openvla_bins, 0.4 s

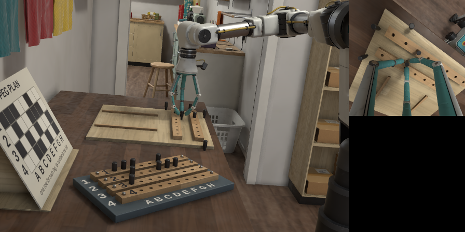R 29 -16 1580, -9 96 27, 9 28 -96, 21, tips 0 -17 199, 14 8 200, -15 8 199. Base. Camera 453, 9 -96 -27

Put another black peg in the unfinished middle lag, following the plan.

128 128 128 128 128 128 17 128 131 128 124 126 128 131 126 128 128 128 128
